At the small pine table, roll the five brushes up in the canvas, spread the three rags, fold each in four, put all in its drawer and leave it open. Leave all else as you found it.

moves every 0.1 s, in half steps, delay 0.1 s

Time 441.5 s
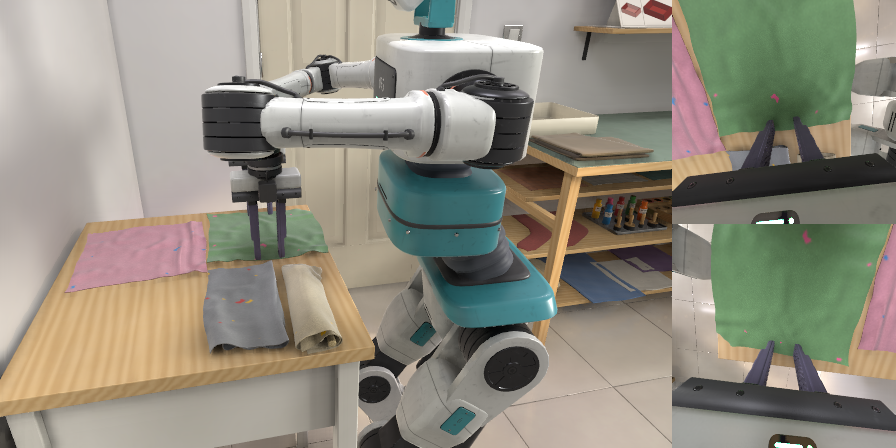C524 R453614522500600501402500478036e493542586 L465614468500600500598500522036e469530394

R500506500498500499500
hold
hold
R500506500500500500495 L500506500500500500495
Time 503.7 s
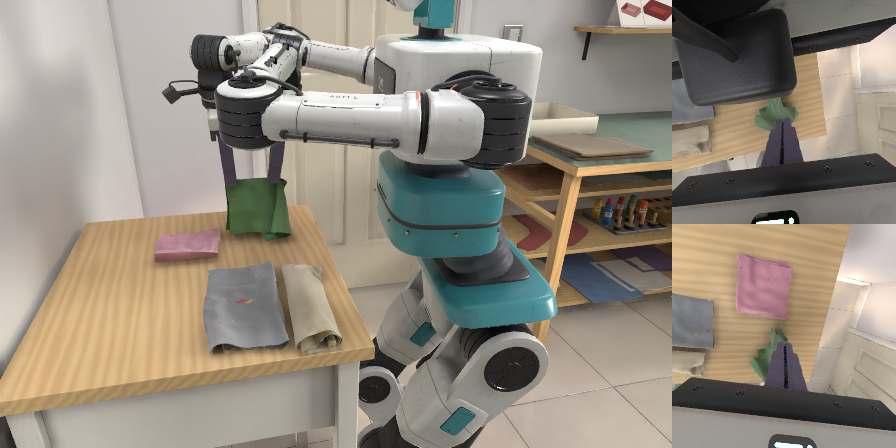C524 R443584494500598522478478595002e466521551 L465584499484597518481479596002e470531413

R490486548529498506500e505448480 L490486548529504506500
R493490535520498505500e506460483 L493490535521502504500
R496496519512498503500e503476490 L496496519512502503500
hold
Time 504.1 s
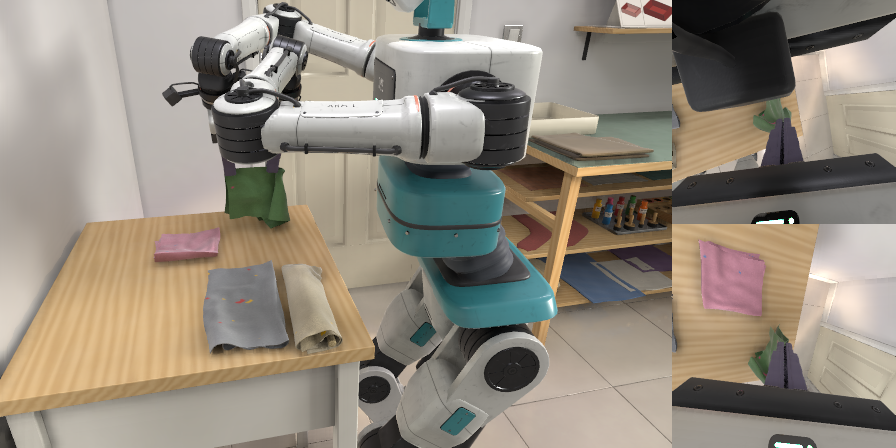C524 R441581503496592540478460589002e467510548 L463581508481591536484461591002e469535410

hold
hold
hold
hold
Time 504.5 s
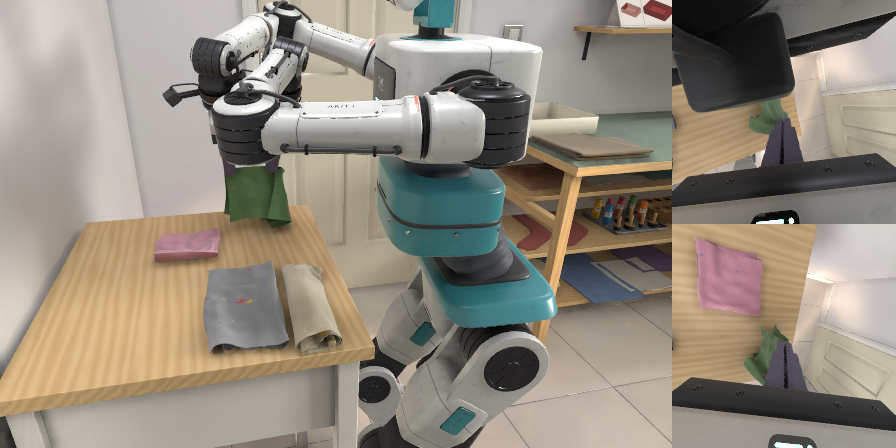C524 R441581504496591541478459589002e467509547 L463581508480591537485460590002e469535410

hold
hold
hold
hold
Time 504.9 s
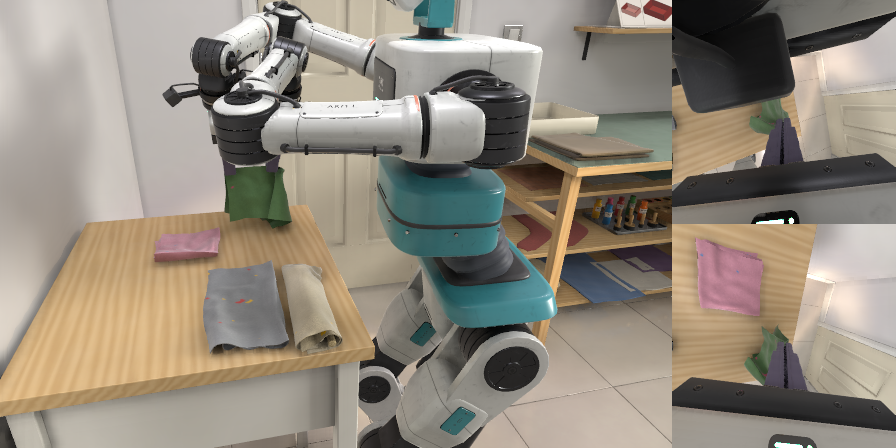C524 R441581504496591541478459589002e467509547 L463581508480591537485460590002e469535410

hold
hold
hold
hold
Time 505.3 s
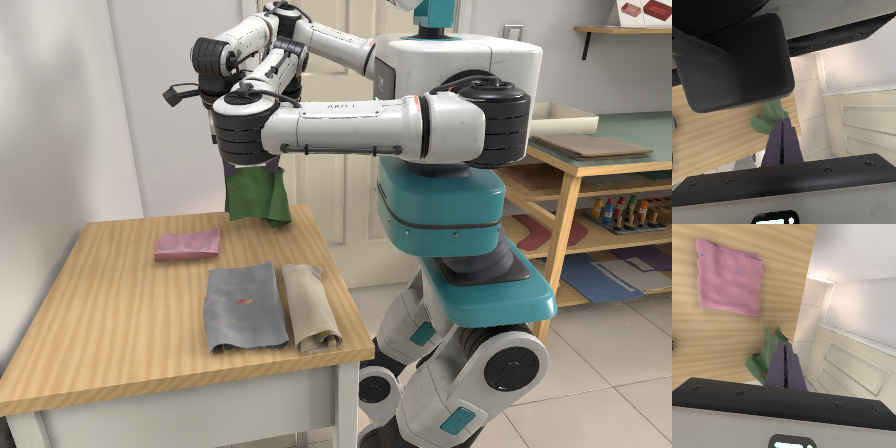C524 R441581504496591541478459589002e467509547 L463581508480591537485460590002e469535410

hold
hold
hold
hold
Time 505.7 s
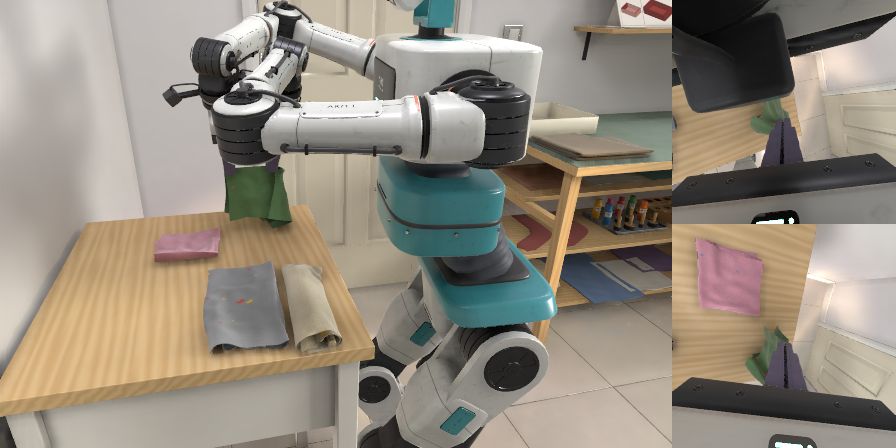C524 R441581504496591541478459589002e467509547 L463581508480591537485460590002e469535410

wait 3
R499500497498502496500 L501496498498500499500
R501500494494502494500e504488498 L501494494496500500500
R503500490492500490500 L502490489491498499500
R506498487489500487500e503494499 L503486488489498498500
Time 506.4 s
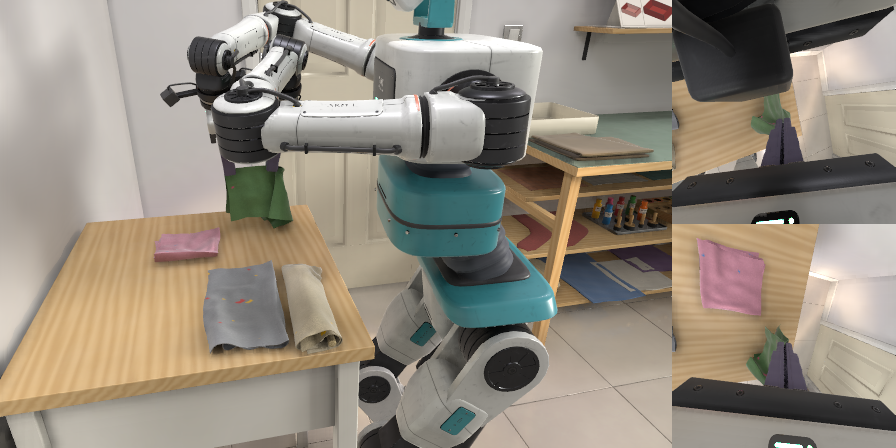C524 R441581503498592539478461589002e468508547 L463581508481591536485461591002e469534410

R507498485489502484500 L504484486488498497500
R508498484488502481500 L503484483486498496500
R508500484486502480500 L504482481485498498500
R508500484486504480500 L505484484487498499500e503472514
